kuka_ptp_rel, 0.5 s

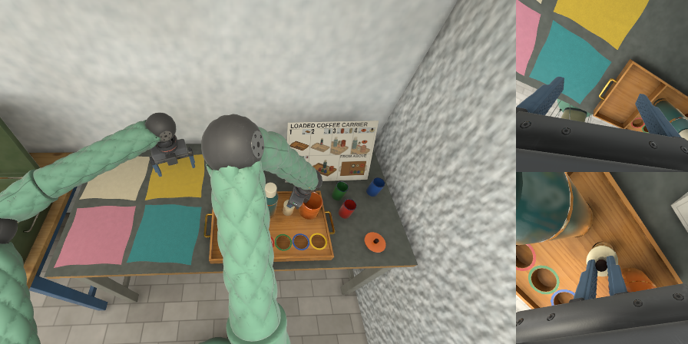R joints 142 2 136 123 -119 -43 -136, 559 -553 930, 15 15 -98, 73 -68 0, 16. L joints 105 13 -86 89 104 -98 78, 737 -145 1127, 0 0 -100, 0 -100 0, 110. Torso joints 574. Base. Camera 120 -213 1902, 53 -22 -82, -34 -94 3

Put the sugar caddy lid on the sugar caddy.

R: PTP_REL {A1 -0.28, A2 0.34, A3 0.24, A4 0.03, A5 0.38, A6 0.40, A7 -0.42}
R: GRIP(0.0)
L: PTP_REL {A1 -0.01, A2 -0.07, A3 -0.02, A4 -0.12, A5 0.00, A6 -0.02, A7 -0.05}
